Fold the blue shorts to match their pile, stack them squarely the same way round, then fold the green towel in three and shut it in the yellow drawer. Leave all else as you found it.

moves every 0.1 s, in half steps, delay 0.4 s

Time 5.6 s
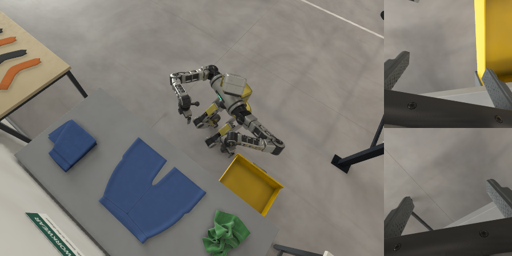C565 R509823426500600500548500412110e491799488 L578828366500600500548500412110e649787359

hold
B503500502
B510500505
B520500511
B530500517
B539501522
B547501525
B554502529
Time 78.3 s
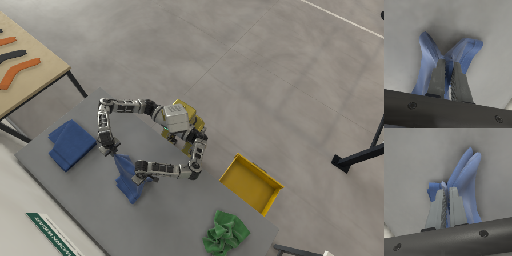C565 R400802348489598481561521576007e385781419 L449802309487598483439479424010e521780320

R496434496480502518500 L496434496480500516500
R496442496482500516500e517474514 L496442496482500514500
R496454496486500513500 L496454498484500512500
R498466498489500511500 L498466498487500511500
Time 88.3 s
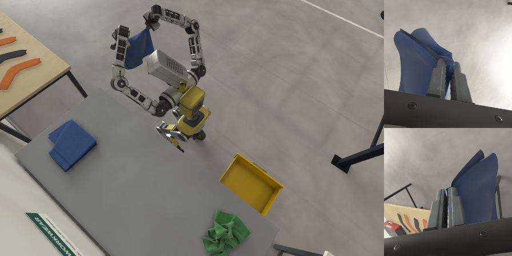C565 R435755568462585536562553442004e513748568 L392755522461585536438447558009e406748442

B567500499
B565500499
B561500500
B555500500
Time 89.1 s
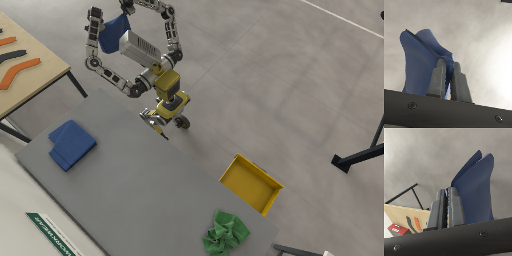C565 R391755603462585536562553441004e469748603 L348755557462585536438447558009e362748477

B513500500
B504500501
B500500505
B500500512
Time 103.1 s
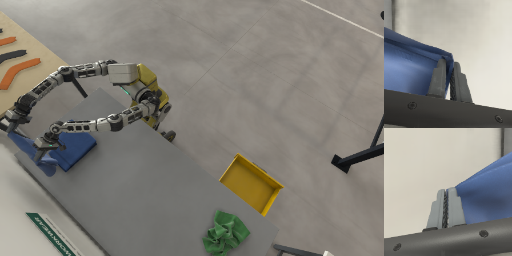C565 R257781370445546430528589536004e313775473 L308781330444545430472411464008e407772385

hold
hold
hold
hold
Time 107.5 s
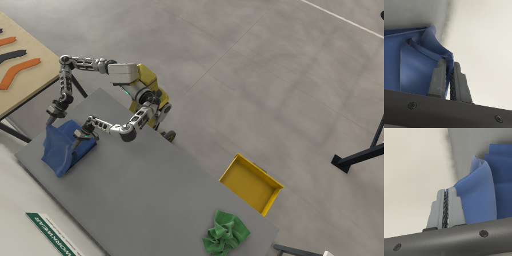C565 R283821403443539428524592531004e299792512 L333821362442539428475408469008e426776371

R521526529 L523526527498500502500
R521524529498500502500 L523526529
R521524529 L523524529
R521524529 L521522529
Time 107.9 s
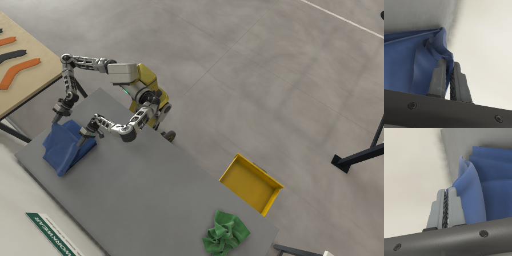C565 R287825408443539428524592531004e299793516 L338825368442539428475408470008e426776371

R521524527 L521524527e487508505
R519522524 L521524525e487508505
R518522522 L520520522e490512503
R514518518 L514516518498500502500e490510503
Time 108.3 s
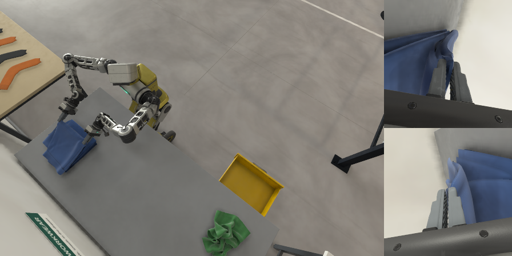C565 R292831414443538427523593530004e299797521 L343831374442538428476408470008e424779370

R511512513 L511512513
R507506507 L505506507
R502500502498500502500
hold
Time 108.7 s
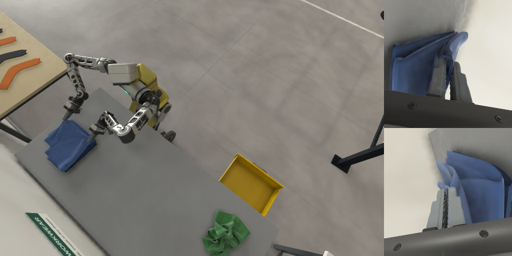C565 R296835419442538428523593530004e299799524 L347835379442537428476407471008e422781371

hold
hold
hold
R498500502 L500500504
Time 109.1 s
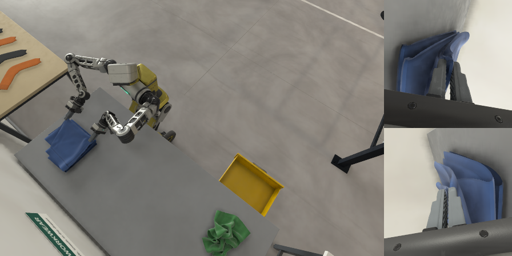C565 R297836420442537427523593529004e299800524 L347836379442537428477407471008e421782371

R496502504 L495500506
R491502507 L491502507
R491502509 L489502509502498500500
R491504509500502500500 L491504509
R493508507 L493508507
R496512504 L495512506
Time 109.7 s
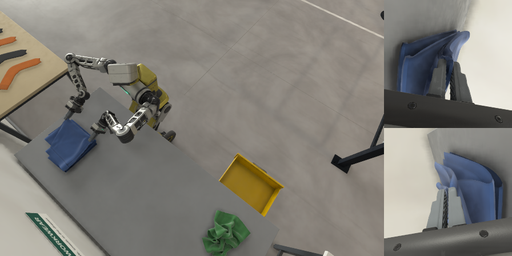C565 R296836421442537427523593529004e300800526 L346836380442537428477407471008e420782372

R498514502 L498514504498500500500
R500516502 L500514502
R502516502498500502500 L502514502
R502512502 L502514500500500502500
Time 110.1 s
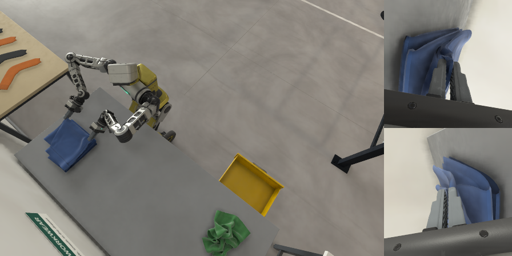C565 R294838422442537428523593529004e300801527 L345838382442538427477407470008e417784373

R500508500 L500510500
R500504500
hold
hold
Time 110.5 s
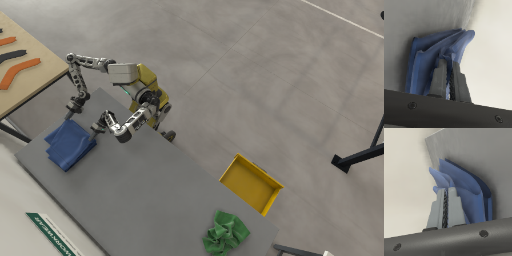C565 R294841422442536427522593528004e300803527 L345841382442537427477407471007e416786373

hold
hold
L500502500
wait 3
R500500500500500500524 L498500500500500500521
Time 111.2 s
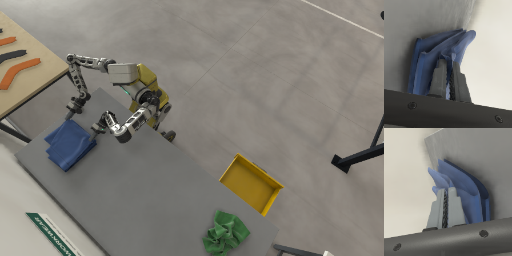C565 R294841422442536427522593528004e300803527 L345841382442536427478407471007e416787373

hold
hold
L500502500
R503500506 L506502505
R508502517502500498500e503494512 L513502512500500498500
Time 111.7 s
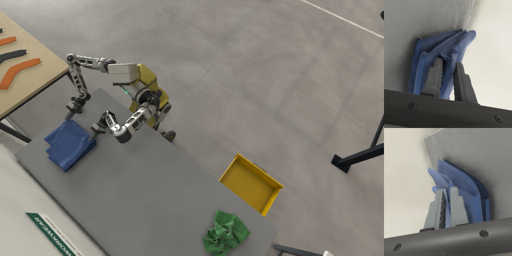C565 R294841422442536427522593528028e300803527 L345841382442536427478407471027e416787373

R515500528504500496500e503488523 L524500521502500496500
R520498538507500495500 L533500528507502495500e504490500
R524488541511500491500 L539488529511502489500
R522470539516500486500 L537468526518500486500
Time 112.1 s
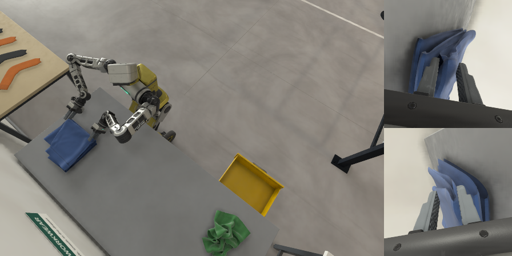C565 R295842424442537428523593529028e300802528 L346842383442536427477407472027e416787373

R517460528516502482500 L532460520523496489500
R514458518513510477500 L525460509525490493500
R511458509507516475500 L524464499526484499500
R513458506501518472500 L525466493528480505500
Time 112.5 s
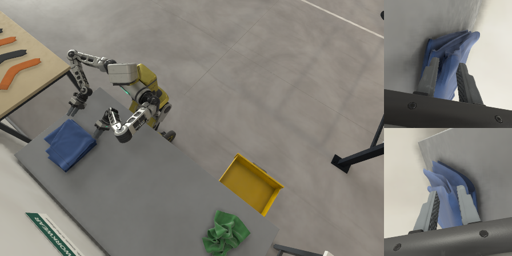C565 R300838433445547431529588536028e302799536 L354838389445546431471411464028e419783372

R516456502499520472500 L527466489527478507500
R516454498499522472500 L530464485525478507500
R519454496499522472500 L532464484525480507500
R521452494499520472500 L532464484527480507500
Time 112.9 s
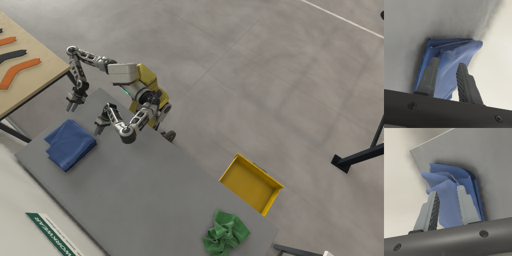C565 R303829435449560439549579537028e302793535 L359830390452560436475421444028e428779369

R521452492501520472500 L532464484527478507500
R521452492501522472500 L532466482525478507500e551490494
R521452490499522472500 L532466482525478507500
R523454489499522472500 L532466484527478507500
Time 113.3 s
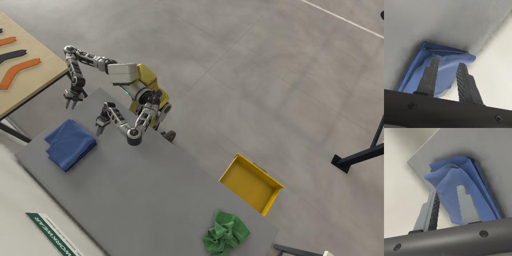C565 R307819435453570446570567527028e301787529 L366822387458571443489433426028e438778366

R521458488501522474500e506464468 L532470484525478507500
R519460488501522478500 L530472483522476504500
R519464490502524482500 L528474485520472504500
R519466488502524482500 L526474487520470502500
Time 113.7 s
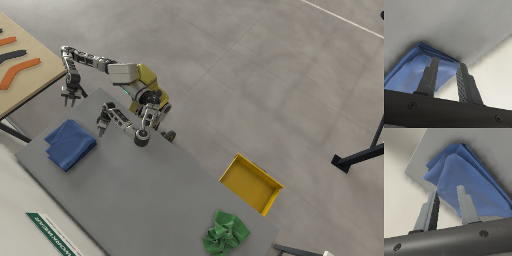C565 R312808433461580454586550514028e301780521 L373815383463579451506450414028e450777365

R520466486502524482500 L528476487518470502500
R520466486504524484500 L528476487518472504500
R522466486504524484500 L528476487518470504500
R524466485502526484500 L526476487518470502500
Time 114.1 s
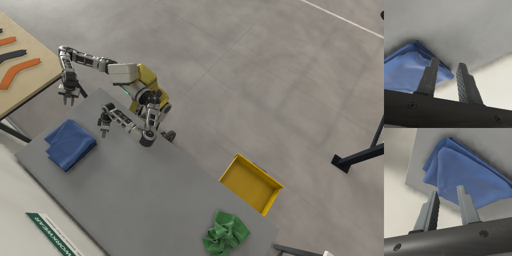C565 R317799430467586462594534496028e303773514 L381808379471586459528467410028e456777365

R526468485502526482500 L526478487518470502500
R526470483504524482500 L528478487518470502500e523486507
R528470483504524484500 L528480487518472504500e531482510
R528470483504524484500 L526480487518472504500e527484509
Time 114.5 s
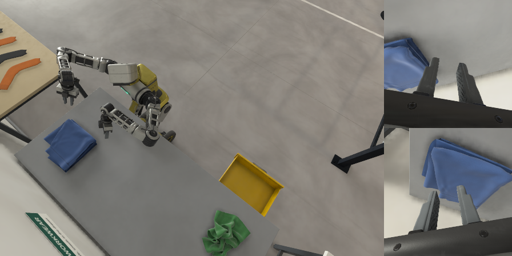C565 R321792427471591469595524480028e306766505 L386803377476590464546478414028e460776365

R526472481502524484500e525472471 L524480487516472502500
R524474483502522484500e528466481 L521482488516474502500
R522478486502518486500e524470485 L519486492514478502500
R519482488501514490500 L515488494510482501500
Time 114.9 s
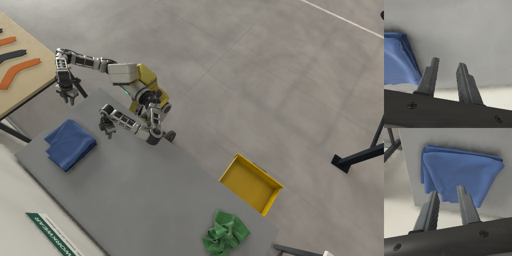C565 R328785423479595477591511461028e310761497 L392798374482595473567492426028e466773367

R511490493501510494500 L509492495506488501500e511494505
R504496496
hold
L500500500
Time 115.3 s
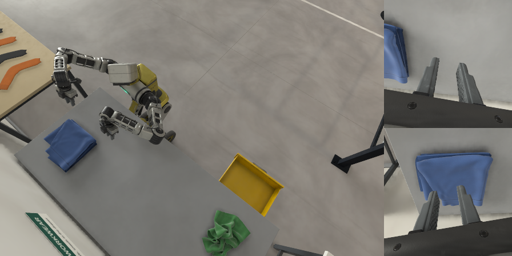C565 R332780420485597481587504450028e316755493 L396795372484596479577499436028e468772367

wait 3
R498502500
hold
R500502500
hold
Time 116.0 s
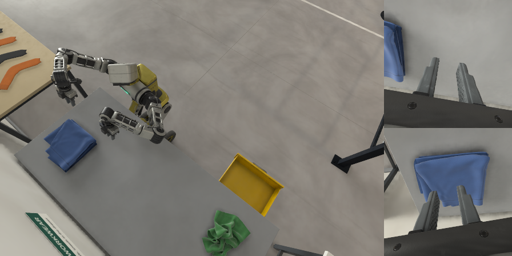C565 R333780420485597481586503449028e316755492 L396795372484597480578499438028e469772368

hold
B499500501
B493500509
B482500524
R504498500 L504500500 B470499541
B461498555
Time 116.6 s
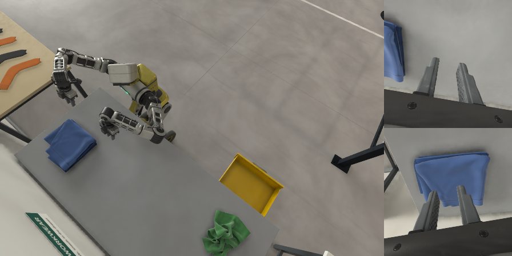C565 R333780420485597481586503449028e316755492 L397795372485597480578499438028e469772368

L504498502 B455497563
L502498502 B453497566
B455497564
R500500498 B460498557
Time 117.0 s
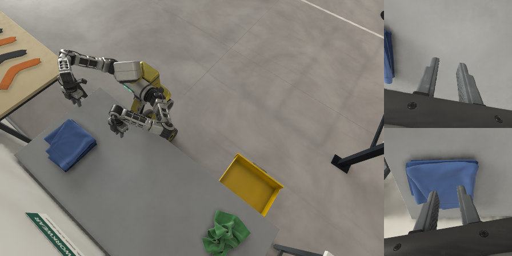C565 R351780419488597479592503461028e323755489 L421795380488597478586499449028e489772383

B468499545
R498502500 B479499530
L496502498500500500500 B491499513
R494502499 L494502497 B499500506
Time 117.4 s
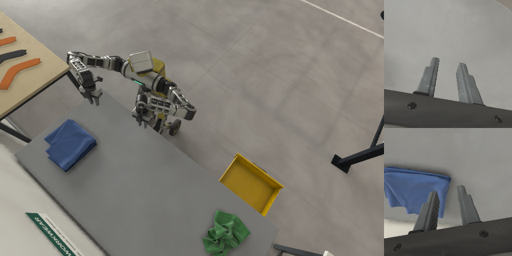C565 R374780421491597477597503477028e336755485 L449795395491597476593500464028e519772414

B502500509
B501500519
R502498500 L502500500 B500500528
B499501536
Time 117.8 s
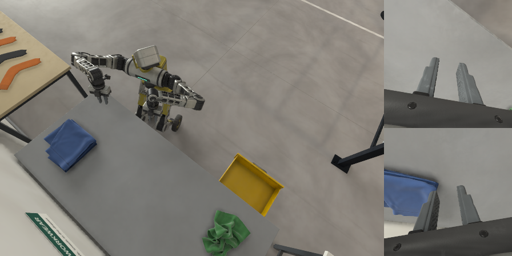C565 R381780423493597477598503483028e340755484 L458795401492597475595500470028e527772424

R502500498 L502500500 B499500543
B500500550
B500500556
B500500562
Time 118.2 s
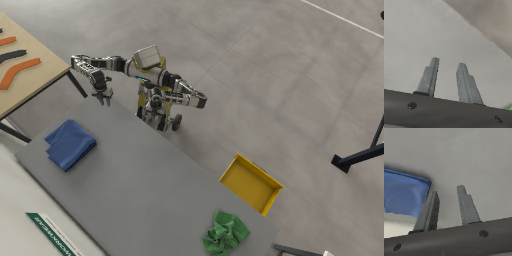C565 R388780418495597477600503491028e342755476 L466795402495597475597500477028e534772430

R502500500 L502500500 B500500568
B500500572
B500500575
R500500500500498500500 B500500578
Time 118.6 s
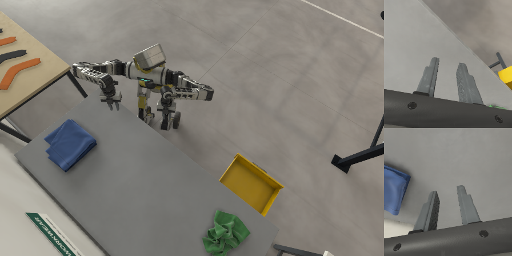C565 R405780410499597476600503508028e350755460 L485795408499597474600500494028e546772447

B500500581
B500500582
B500500582
B500500581
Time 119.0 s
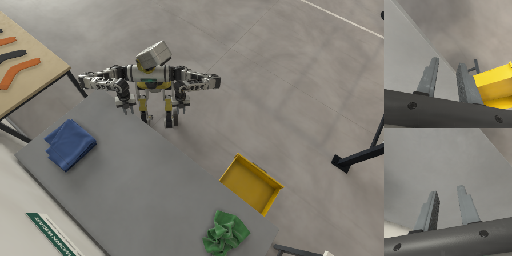C565 R430780405504597476595503531028e365755440 L508795421505597475599500517028e559772473

B500500579
B500500577
B500500574
B500500570
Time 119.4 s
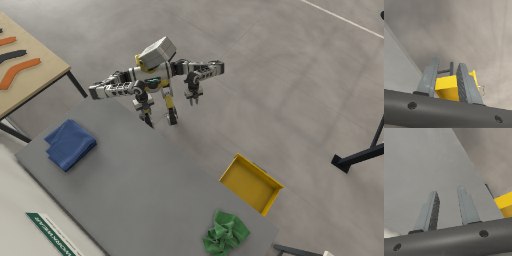C565 R457780405510597478584503554028e386755423 L529795440511597477591500541028e565772503

B500500565
B500500560
B500500554
B500500547
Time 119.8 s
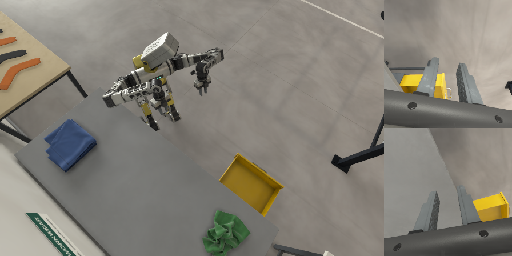C565 R482780411515597481570503571028e408755413 L543795462516597480580500561028e564772532

R498500500 B500500540
B500500532
B500500524
R500500500500502500500 L500500498 B500500516
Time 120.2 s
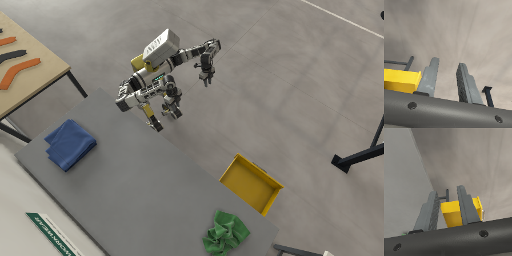C565 R498780420518597484557503582028e425755409 L550795480519597482568500573028e560772552

R498500498 L498500498 B500500508
L498500498 B503500502
B511500499
B521500499
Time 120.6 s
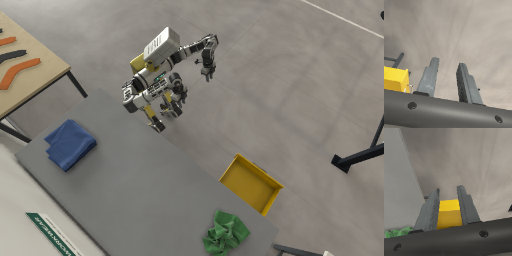C565 R505780424519597485551503586028e433755408 L553795488520597484562500578028e556772561

B530500500
B539500501
B547500500
B554500500
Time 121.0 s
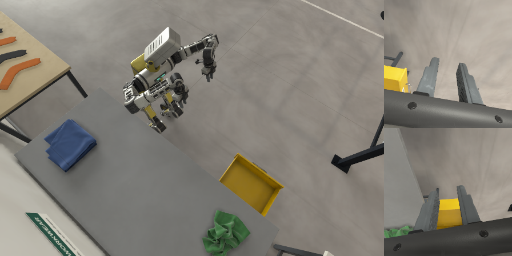C565 R508780421519597485551503586028e436755404 L556795486521597484562500578028e560772558

B559500500
B563500500
B566500500
B568500500
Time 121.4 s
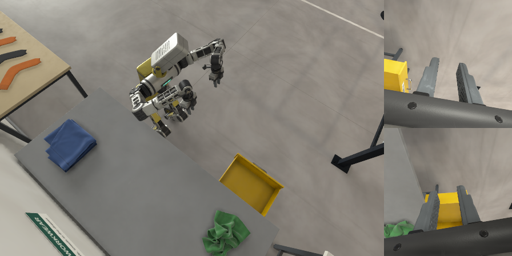C565 R523780408519597485551503586028e451755391 L571795472521597484562500578028e574772545

B568500500
B566500500
B563500500
B559500500
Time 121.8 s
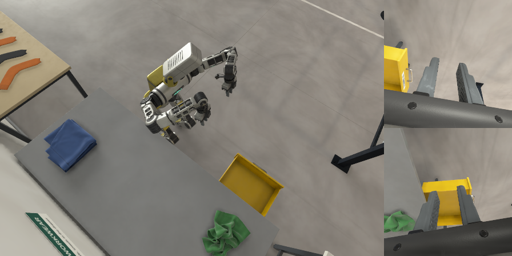C565 R544780388519597485551503586028e472755372 L592795453521597484562500578028e595772525

B554500500
B547500500
B539500500
B530500500
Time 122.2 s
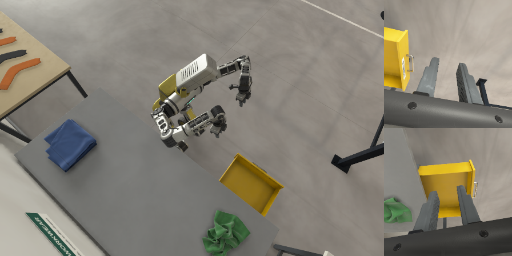C565 R568780367519597485551503586028e493755353 L615795431520597484562500578028e616772506

B521500500
B512500500
B504500497
B503500490
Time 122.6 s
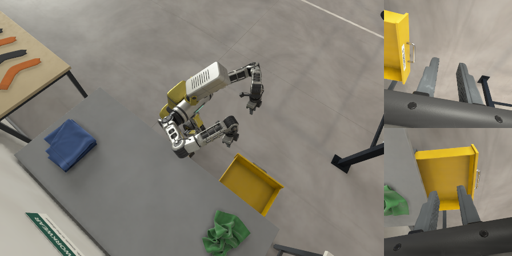C565 R579780357519597485551503586028e506755340 L626795421520597484562500578028e629772494

B506500479
B511500466
B515500455
R498500498 L500500498 B519499446
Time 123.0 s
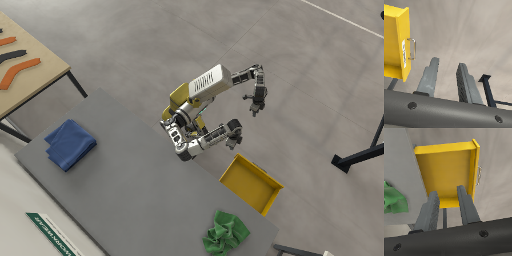C565 R580780354519597485552503585028e508755338 L628795418520597484563500578028e632772490

L500500496 B521499438
B523499431
B524498427
B525498425
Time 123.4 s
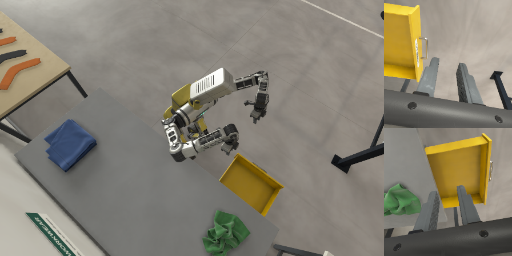C565 R570780340516597482564503576028e498755336 L628795396518597481574500567028e642772471

R498500500 B525498424
B524498424
B523498428
B522499433
